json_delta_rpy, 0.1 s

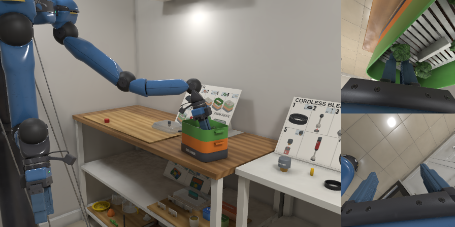R 288 -535 84, 19 -29 -94, 27 -90 33, 94. L 751 116 125, 30 -15 -94, 44 90 0, 15. Base. Camera 670 -1253 530, -6 97 -22, 100 6 0

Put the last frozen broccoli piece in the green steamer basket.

{"left": {"grip": 0.00}}
